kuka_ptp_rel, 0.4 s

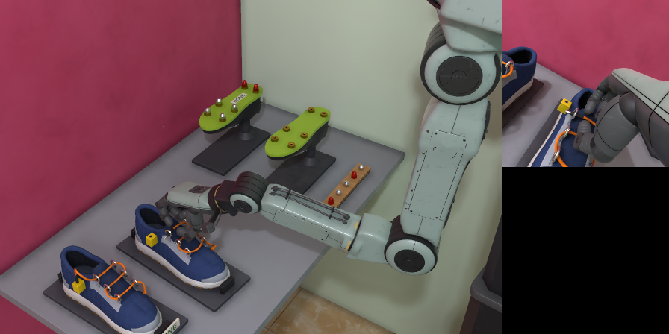R joints -21 -3 107 -14 -50 25, 597 182 913, 31 13 -94, 95 2 31, 5, tips 22 39 129, 24 74 131, 7 52 90, -14 49 79. Torso joints 739. Base. Camera -249 897 1928, 52 -60 -61, -76 -65 -1

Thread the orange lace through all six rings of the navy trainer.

PTP_REL {A1 -0.12, A2 -0.03, A3 0.05, A4 -0.30, A5 -0.06, A6 0.05}
GRIP(1.6)
SET_thumb({thumb_x 0.1, thumb_y 2.9, thumb_z 0.0})
SET_index({index_x 0.5, index_y -4.3, index_z -0.3})
